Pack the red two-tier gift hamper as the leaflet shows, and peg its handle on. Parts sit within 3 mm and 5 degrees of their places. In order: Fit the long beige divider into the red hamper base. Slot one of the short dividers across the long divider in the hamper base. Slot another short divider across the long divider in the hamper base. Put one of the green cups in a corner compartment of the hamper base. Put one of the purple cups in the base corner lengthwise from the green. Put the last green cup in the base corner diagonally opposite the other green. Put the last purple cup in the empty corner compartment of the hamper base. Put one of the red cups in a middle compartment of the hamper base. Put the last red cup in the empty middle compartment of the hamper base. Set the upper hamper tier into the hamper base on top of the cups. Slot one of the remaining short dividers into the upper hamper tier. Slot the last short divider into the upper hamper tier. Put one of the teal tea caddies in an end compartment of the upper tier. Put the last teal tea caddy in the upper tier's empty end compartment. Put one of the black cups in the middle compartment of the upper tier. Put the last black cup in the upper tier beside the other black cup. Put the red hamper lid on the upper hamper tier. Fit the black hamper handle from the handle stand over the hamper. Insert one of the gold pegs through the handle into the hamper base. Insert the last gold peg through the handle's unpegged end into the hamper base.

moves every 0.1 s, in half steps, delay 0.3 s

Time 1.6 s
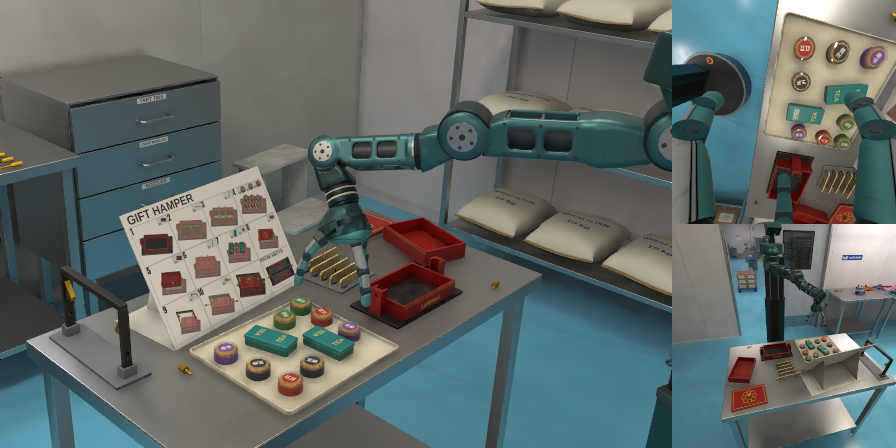C524 R510687599500600500451500587148t500416653i573542653m427542653e562609595

hold
Rt500506500i495497500m505497500
Rt500512500i490494500m510494500
R500498500t500511500i490494500m510494500
Rt500509500i491495500m509495500
Rt500506500i491495500m509495500
Rt500505500i491495500m509495500
Rt500505500i491495500m509495500
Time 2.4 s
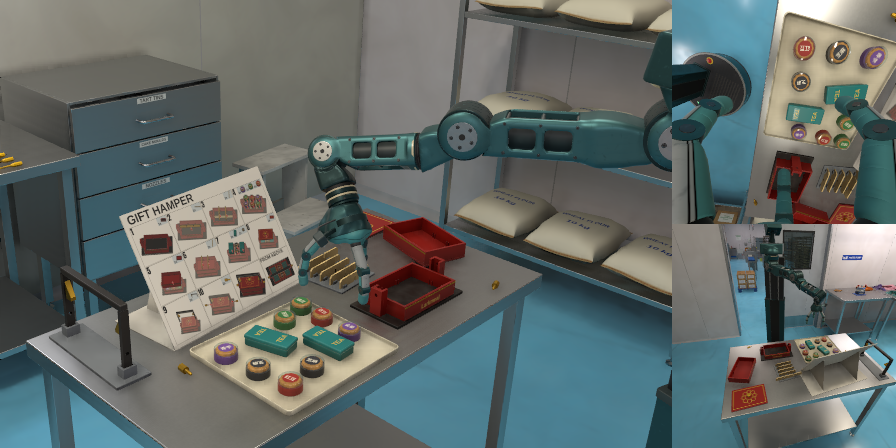C524 R510687599500600500451500587128t500427653i563536653m437536653e561609595

Rt500507500i491495500m509495500
Rt500508500i491495500m509495500
Rt500508500i490494500m510494500
Rt500508500i490494500m510494500
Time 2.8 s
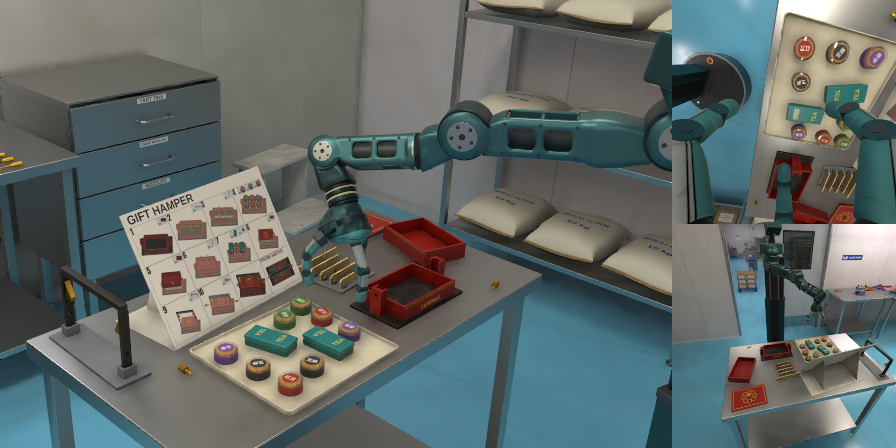C524 R510687599500600500451500587108t500434653i552530653m448530653e561609595

Rt500508500i490494500m510494500
Rt500508500i490494500m510494500
Rt500508500i489494500m511494500
Rt500511500i489494500m511494500
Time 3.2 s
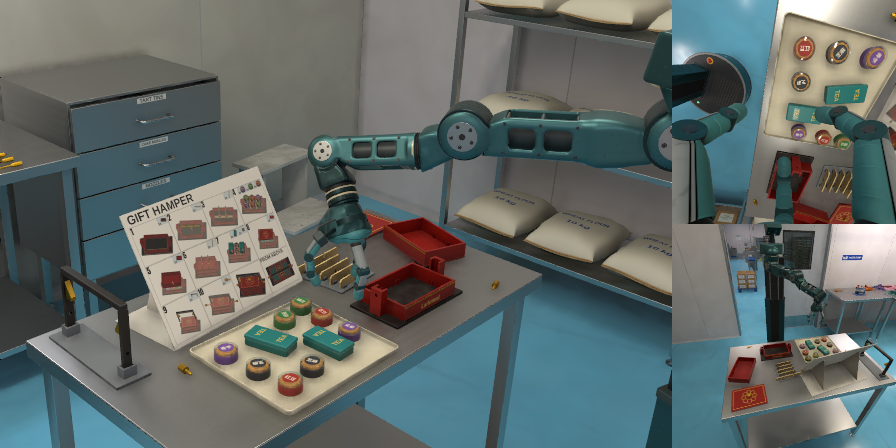C524 R510687599500600500451500587084t500444653i541524653m459524653e561609595

Rt500512500i489493500m511493500
Rt500512500i489493500m511493500
Rt500513499i488493499m512493499
Rt500513499i494497499m506497499
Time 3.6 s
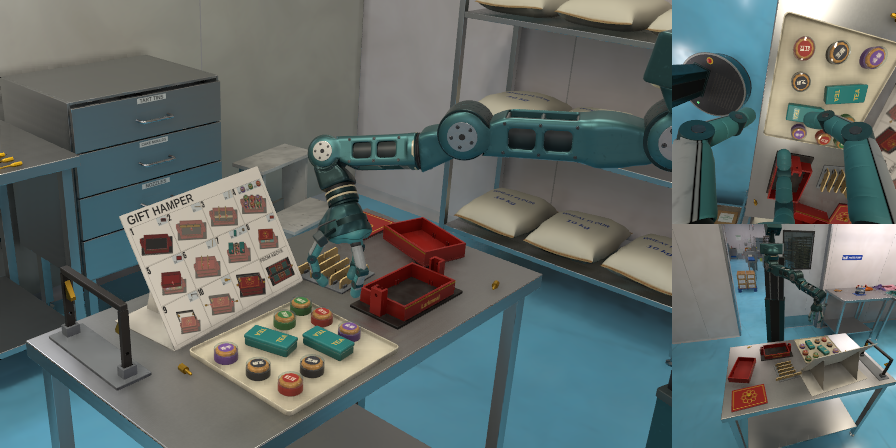C524 R510687599500600500451500587058t500456653i529517653m471517653e561609595

Rt500513500i495497500m505497500
Rt500512500i498499500m502499500
Rt500502499i494496498m506496498
Rt500510495i484490491m516490491
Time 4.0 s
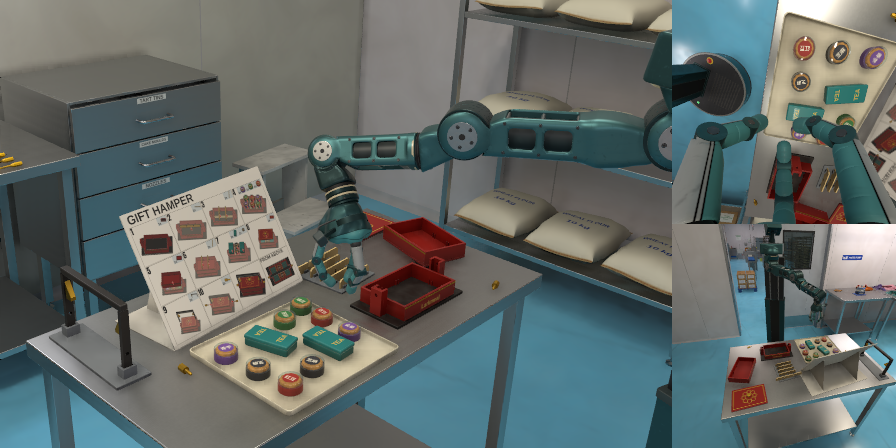C524 R510687599500600500451500587030t500472652i518510652m482510652e561609595

Rt500502499i498499499m502499499
Rt500510497i492496496m508496496
Rt500513495i488493492m512493492
Rt500497502i507504503m493504503
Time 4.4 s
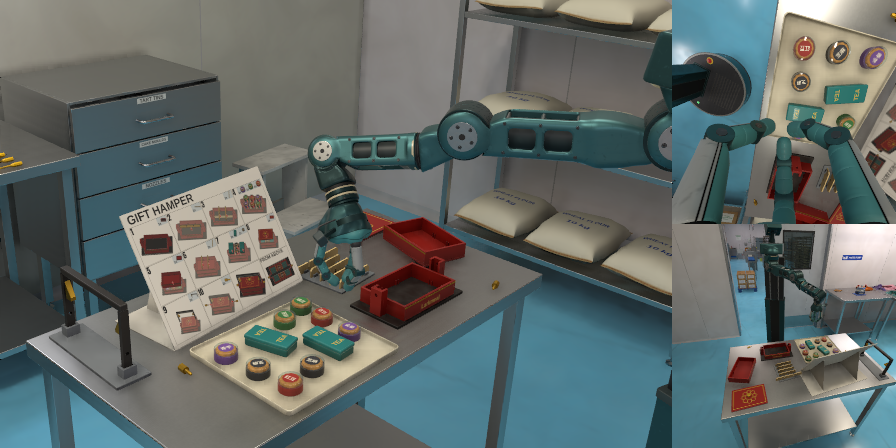C524 R510687599500600500451500587008t500482650i508505648m492505648e561609595

Rt500493504
hold
hold
R499504504500502500500
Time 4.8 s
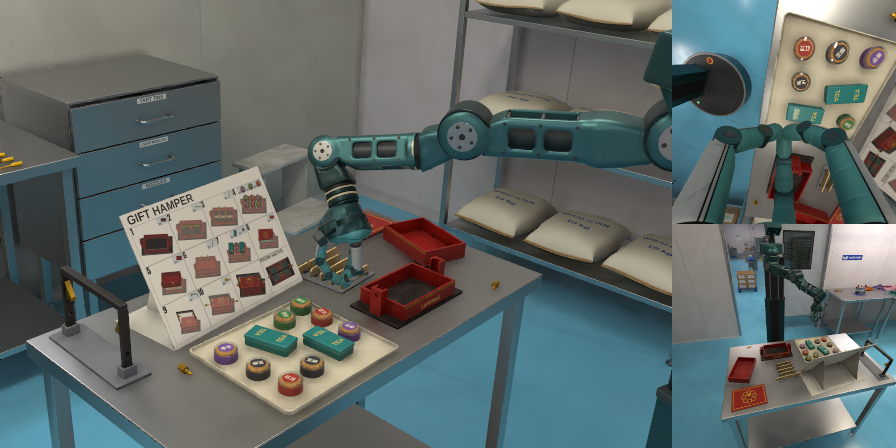C524 R510687599500600500451500587005t500487649i509505649m491505649e561609595

R498508509502506499500
R498514515504510501500
R497518521504514501500
R499522525504518501500
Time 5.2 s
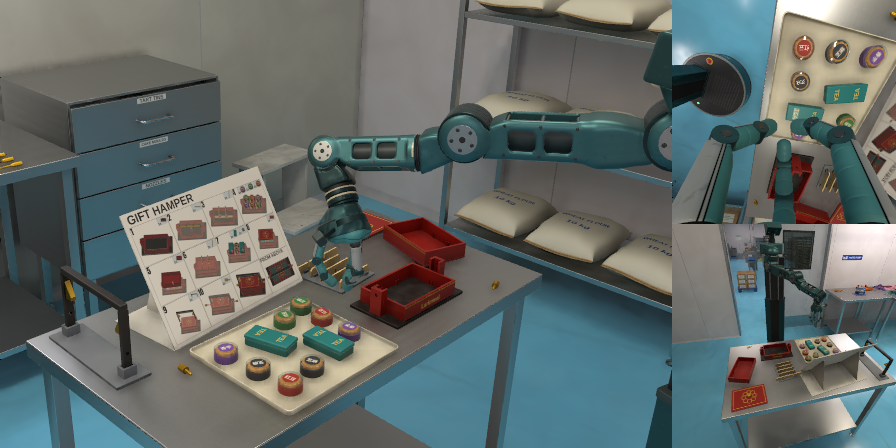C524 R510687600500600500452500588020t500482652i516509652m484509652e562610595

R500526529506522500500e515538508
R501530533509524502500e515550510
R505534534507528502500e520562511
R510534537507532502500e524566512
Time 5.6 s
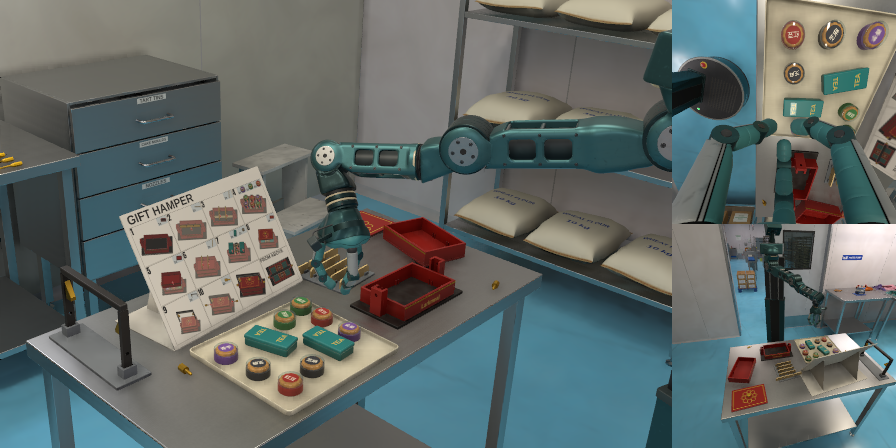C524 R510691605500600504463496593020t500482652i516509652m484509652e563616597

R514534538507534502500e529568509
R520536536507536502500e535572507
R527536532506538500500
R533532529504540501500
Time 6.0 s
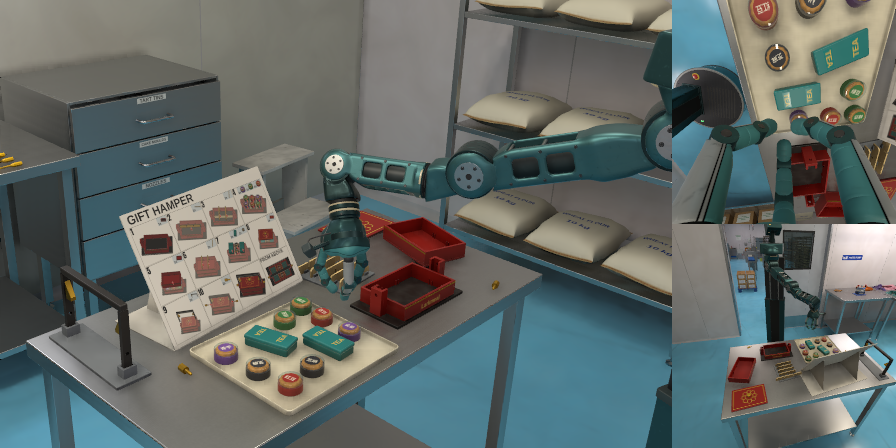C524 R511699613501600510485491598020t500482652i516509652m484509652e568628599

R538530525503540503500
R545530521503540503500
R550526516501540504500
R555520510499540504500
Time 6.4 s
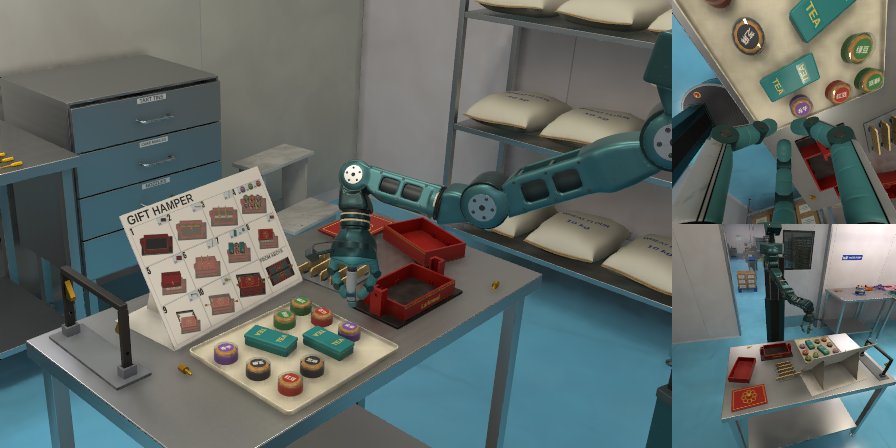C524 R518706620503599513515487598020t500482652i516509652m484509652e576644600

R555516504499540502500
R555512498497538503500
R554508492495536505500
R555506489495534503500
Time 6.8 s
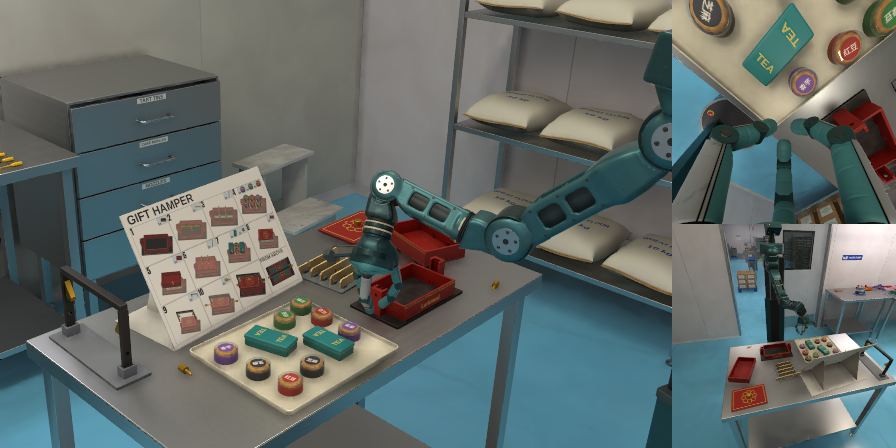C524 R529711623504599512544488589020t500482652i516509652m484509652e589659599

R552504486495532503500
R548500485495528503500
R545498484495524503500
R539496483495522503500
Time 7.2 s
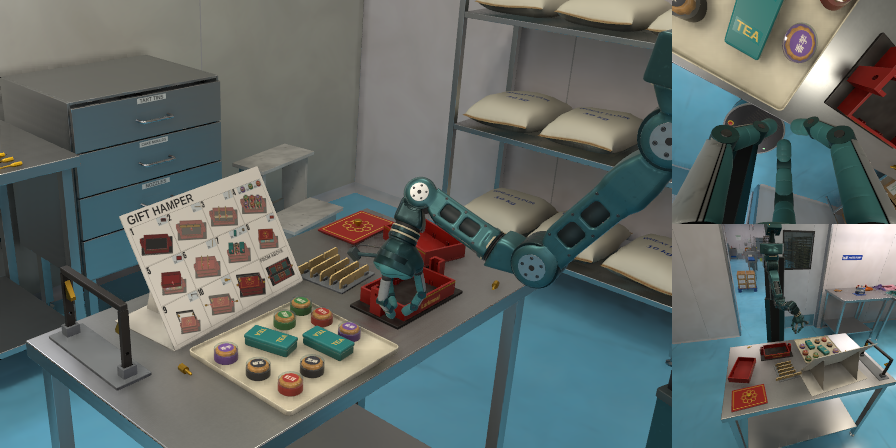C524 R541713621504600507567492574020t500482652i516509652m484509652e602671595

R533496485495520503500
R527496486496516501500
R522496488496510501500
R514496492498506501500
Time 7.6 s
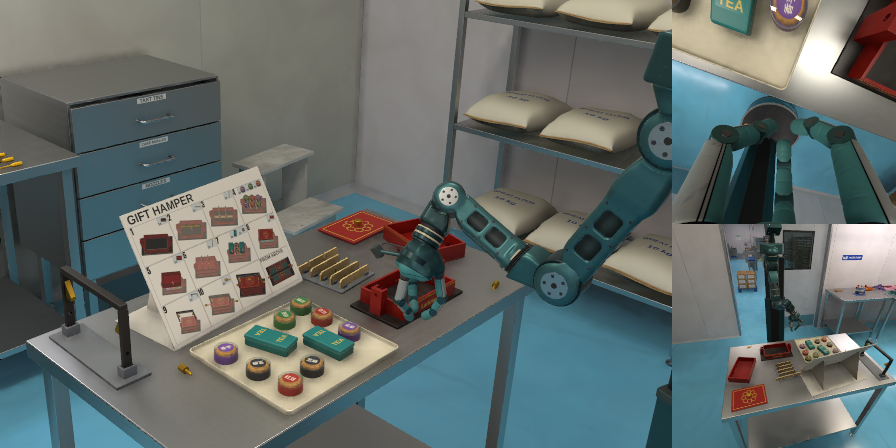C524 R551712617501600502580498560020t500482652i516509652m484509652e613677590

R507498496498504501500
hold
hold
B500500501
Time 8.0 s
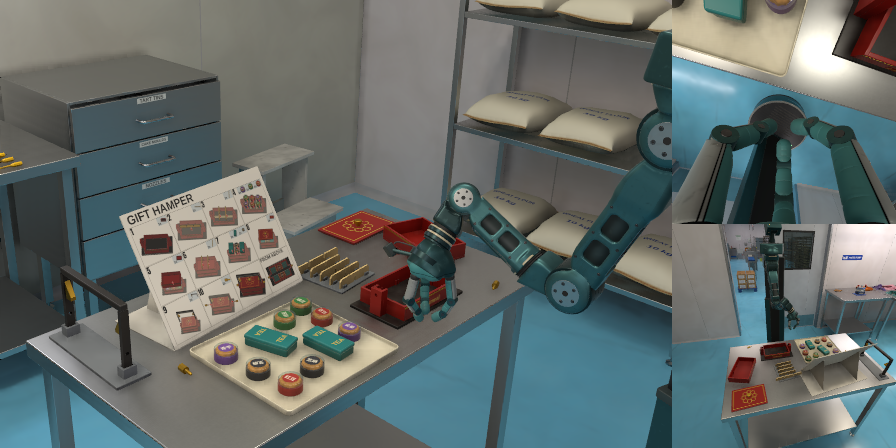C524 R555712614500600500584500554020t500482652i516509652m484509652e618679587

B503500506
B508500516
B513500527
B517501537
R496502501 B522501547
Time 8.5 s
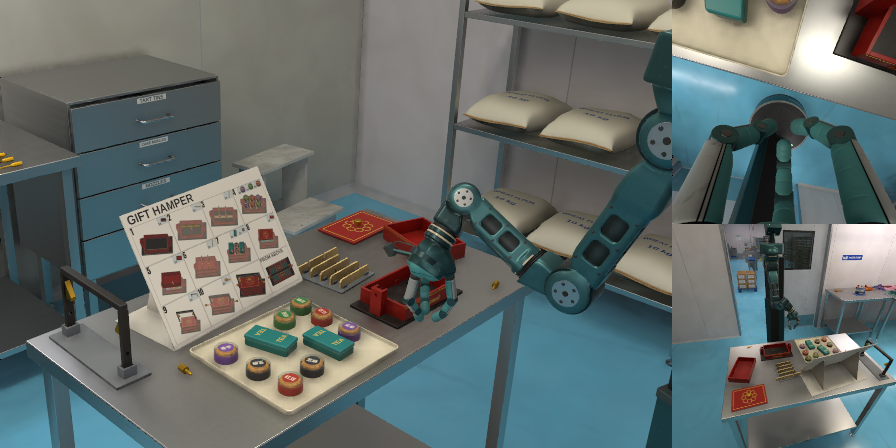C524 R554712614500600500584500554020t500482652i516509652m484509652e618680587

B526501554
B529502560
B531502568
B534502571
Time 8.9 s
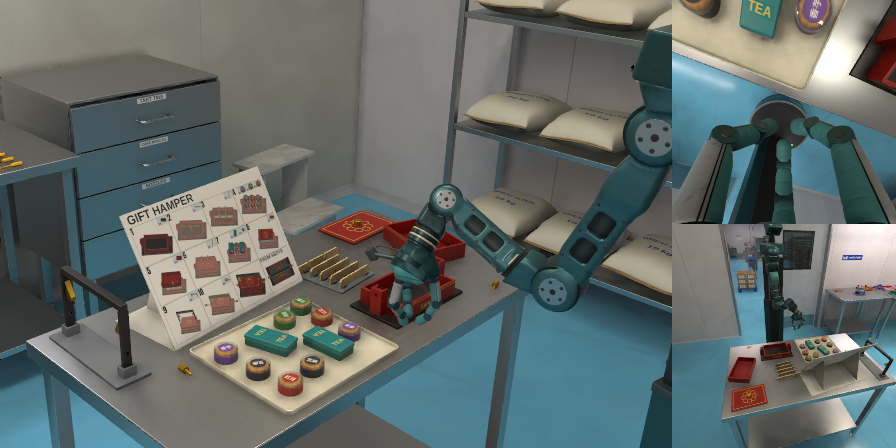C524 R544711609500600500578500563020t500482652i516509652m484509652e610680589

B536503574
R498502499 B537503578
B537503577
R499500498 B536503575
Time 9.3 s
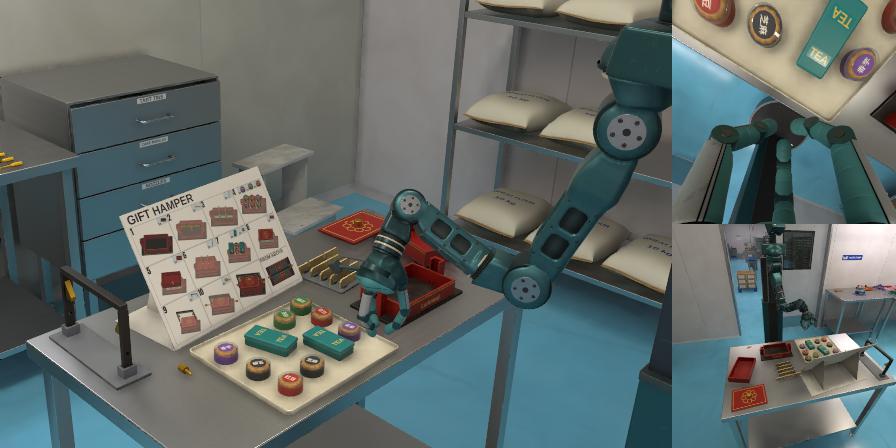C524 R527712597500600500563500577020t500482652i516509652m484509652e595680591

B535503574
B533503570
B531502564
B528502557
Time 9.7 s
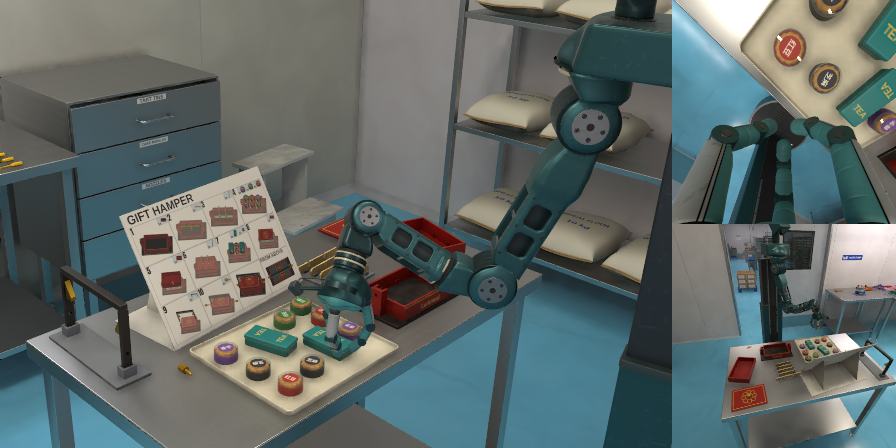C524 R509712579500600500543500590020t500482652i516509652m484509652e577680589

B525502551
B521501543
B516501532
R502498501 B511501524
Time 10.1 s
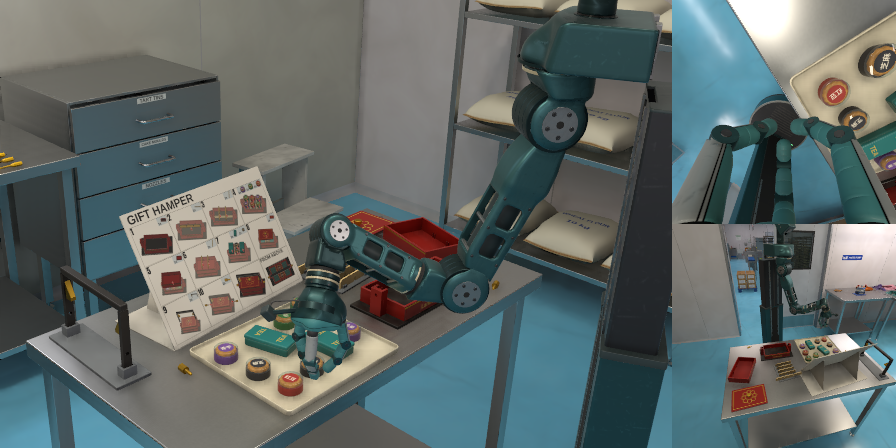C524 R498712561500600500524500597020t500482652i516509652m484509652e563680585

B506501515
R503498503 B502501504
B500501494
B499501483
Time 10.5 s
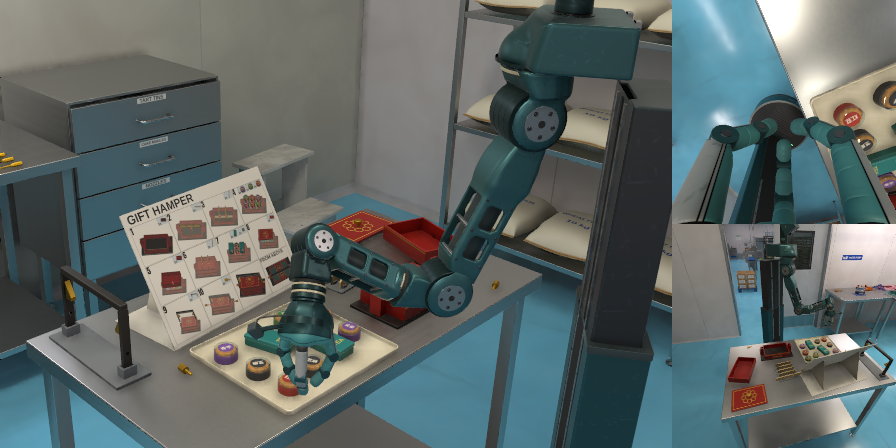C524 R494712550500600500513500599020t500482652i516509652m484509652e556680581

B500501471
R499500502 B500501461
B500501451
R499500502 B500501443
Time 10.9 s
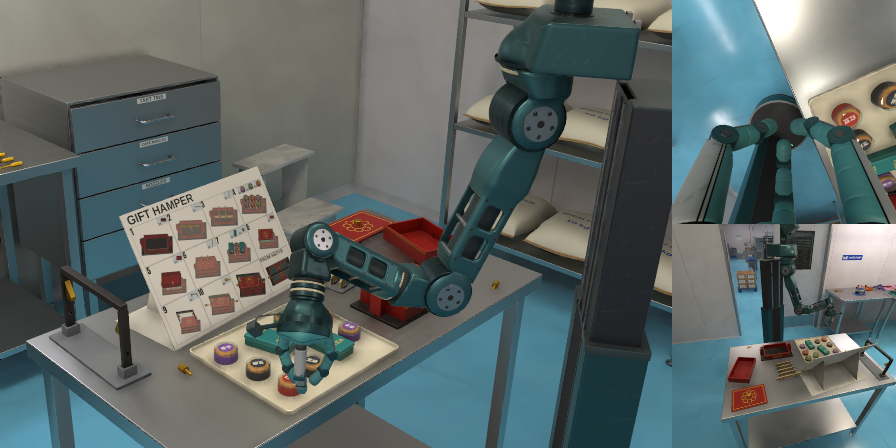C524 R493712553500600500515500599020t500482652i516509652m484509652e555680582

B500501437
B500501431
R500500500500502500500 B500501426
B501501423
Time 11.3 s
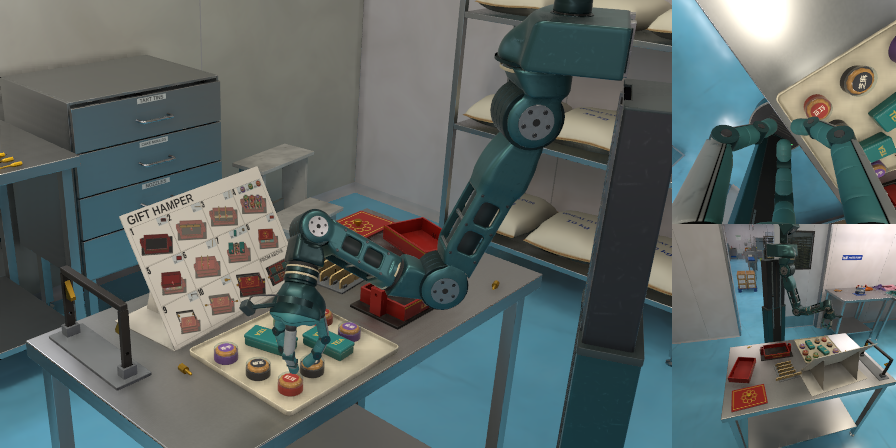C524 R490712569500600500529500596020t500482652i516509652m484509652e556680590

B501501423
B501501423
B500501424
B501501428
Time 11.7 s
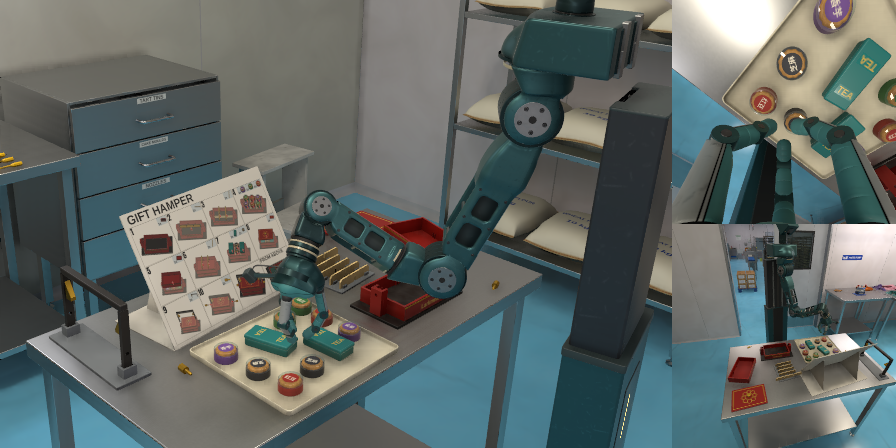C524 R489712595500600500550500587020t500482652i516509652m484509652e558680600

B501501434
B501501440
B501501448
B501501457
